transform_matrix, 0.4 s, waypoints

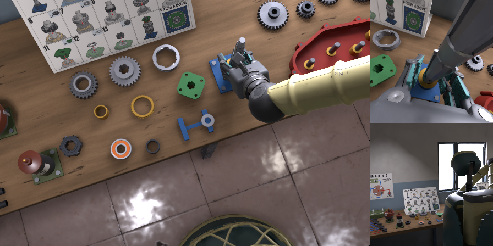R 684 -150 825, 71 0 -70, 1 -100 1, 46. Base. Camera 377 84 1822, 19 -6 -98, -32 -95 0
matrix: 0.704 0.009 0.710 0.684 0.011 -1.000 0.001 -0.150 0.710 0.007 -0.704 0.825; gripper: 0.046
base: 0.000 0.000 0.000

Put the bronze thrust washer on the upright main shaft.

matrix: 0.704 0.009 0.710 0.684 0.011 -1.000 0.002 -0.150 0.710 0.006 -0.704 0.825; gripper: 0.064
